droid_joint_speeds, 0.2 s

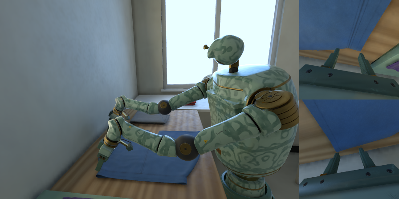R joints 75 -3 39 46 126 86 143, 750 -373 821, 45 -10 -88, 23 97 1, 55. L joints 71 -6 -32 50 44 -92 43, 727 45 829, 46 -10 -88, 22 98 0, 55. Torso joints 232. Base. Camera 531 719 1298, -5 -96 -26, -100 7 -5

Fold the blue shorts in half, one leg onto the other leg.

[0.02, 0.02, 0.02, -0.10, 0.02, -0.09, 0.05, 0.50, 0.03, -0.01, -0.01, -0.12, -0.02, 0.11, -0.06, 0.50, 0.000, 0.000, 0.000, 0.00]
